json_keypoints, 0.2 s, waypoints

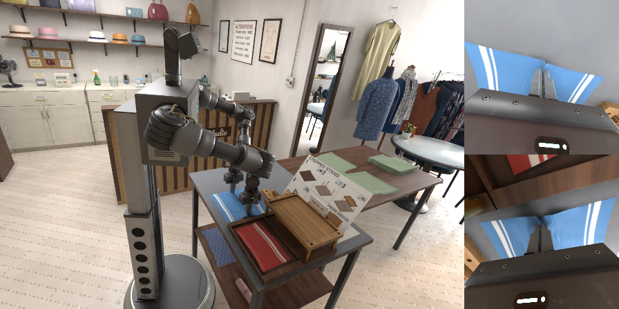R 422 38 21, 0 1 -100, -91 -41 0, 2. L 342 220 20, 0 0 -100, 91 41 0, 2. Base. Camera 242 -942 854, 6 89 -45, 100 -2 8
{"right": {"points": [421.9, 37.0, 141.2, 431.9, 42.8, 21.2, 411.6, 33.6, 21.2]}, "left": {"points": [341.4, 220.3, 140.3, 352.1, 224.3, 20.4, 331.6, 215.2, 20.3]}, "base": [0.0, 0.0, 0.000]}

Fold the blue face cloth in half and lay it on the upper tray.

{"right": {"points": [422.2, 38.0, 186.8, 432.0, 43.4, 66.8, 411.9, 34.4, 66.8]}, "left": {"points": [342.0, 219.2, 185.4, 353.5, 224.0, 65.5, 331.0, 214.0, 65.4]}}
